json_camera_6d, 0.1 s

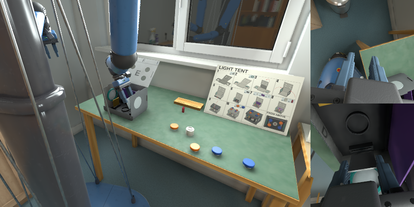R -156 -26 983, 35 91 23, 52 -39 76, 49. L -567 -270 940, -8 70 71, 84 -34 43, 30. Base. Camera 528, 2 -88 -47
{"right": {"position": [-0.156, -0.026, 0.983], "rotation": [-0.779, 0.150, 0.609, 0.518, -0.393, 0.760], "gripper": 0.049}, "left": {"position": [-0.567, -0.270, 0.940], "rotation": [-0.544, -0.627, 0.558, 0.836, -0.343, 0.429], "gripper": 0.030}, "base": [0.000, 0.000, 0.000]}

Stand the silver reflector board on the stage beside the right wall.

{"right": {"position": [-0.155, -0.026, 0.983], "rotation": [-0.779, 0.150, 0.609, 0.519, -0.394, 0.759], "gripper": 0.039}, "left": {"position": [-0.566, -0.270, 0.940], "rotation": [-0.543, -0.627, 0.558, 0.836, -0.343, 0.429], "gripper": 0.030}, "base": [0.000, 0.000, 0.000]}
